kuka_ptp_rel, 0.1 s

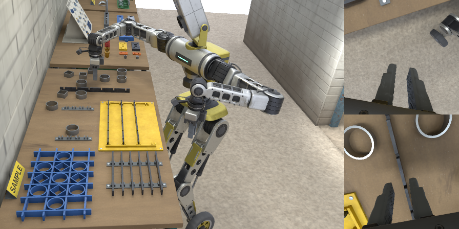R joints 79 85 -80 112 -91 90 57, 363 -404 90, 0 0 -100, -50 -87 0, 24. L joints 116 84 -106 125 -82 97 -19, 325 345 151, 0 0 -100, -86 -51 0, 18. Torso joints 402. Base. Camera 1223 1248 975, -56 -65 -51, -79 61 10

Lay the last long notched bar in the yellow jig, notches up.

R: PTP_REL {A1 -0.70, A2 0.00, A3 -0.41, A4 -0.13, A5 -0.46, A6 -1.00, A7 -0.11}
